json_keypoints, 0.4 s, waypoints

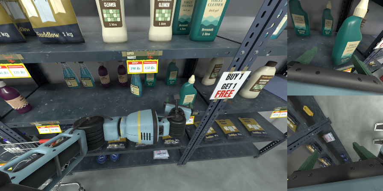R 272 -332 649, 49 20 -85, -87 9 -48, 110. L 635 -98 973, 95 -17 -27, -18 -98 -1, 110. Base. Head 10 39. Camera 175 14 1371, 77 14 -63, 17 -98 0
{"right": {"points": [213.3, -355.9, 750.7, 328.9, -337.8, 680.5, 215.8, -325.8, 617.6]}, "left": {"points": [521.0, -77.5, 1004.9, 623.3, -161.8, 972.3, 646.5, -33.9, 973.5]}, "base": [0.0, 0.0, 0.000], "head": [0.175, 0.681]}

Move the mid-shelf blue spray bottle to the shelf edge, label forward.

{"right": {"points": [213.1, -355.6, 750.5, 328.7, -337.6, 680.3, 215.6, -325.6, 617.4]}, "left": {"points": [518.3, 30.0, 1024.8, 611.0, -60.5, 982.1, 643.6, 65.3, 983.7]}, "base": [-0.5, -0.4, 0.000]}
